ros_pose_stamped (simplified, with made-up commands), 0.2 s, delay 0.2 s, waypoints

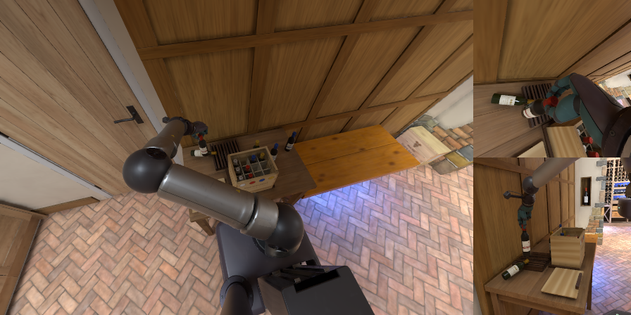R 635 179 305, 4 -2 -100, 75 -66 5, 14, tips 16 33 123, 24 61 125, 5 64 125, -10 42 56, -22 41 51. Base. Camera 11 138 991, 53 -15 -84, -26 -97 0
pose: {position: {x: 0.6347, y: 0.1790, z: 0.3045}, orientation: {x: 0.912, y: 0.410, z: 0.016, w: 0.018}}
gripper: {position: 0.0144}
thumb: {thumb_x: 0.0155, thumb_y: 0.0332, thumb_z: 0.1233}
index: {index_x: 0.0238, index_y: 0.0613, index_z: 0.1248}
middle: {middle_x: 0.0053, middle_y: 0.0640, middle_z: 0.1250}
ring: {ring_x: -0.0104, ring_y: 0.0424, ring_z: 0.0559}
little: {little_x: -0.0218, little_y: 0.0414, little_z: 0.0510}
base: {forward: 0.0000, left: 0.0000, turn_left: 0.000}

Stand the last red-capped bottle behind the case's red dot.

pose: {position: {x: 0.6023, y: 0.1360, z: 0.3745}, orientation: {x: 0.970, y: 0.240, z: 0.021, w: 0.041}}
gripper: {position: 0.0005}
thumb: {thumb_x: 0.0176, thumb_y: 0.0579, thumb_z: 0.1123}
index: {index_x: 0.0219, index_y: 0.0490, index_z: 0.1204}
middle: {middle_x: 0.0057, middle_y: 0.0504, middle_z: 0.1185}
ring: {ring_x: -0.0097, ring_y: 0.0417, ring_z: 0.0564}
little: {little_x: -0.0213, little_y: 0.0411, little_z: 0.0513}
base: {forward: -0.0006, left: 0.0006, turn_left: 0.000}
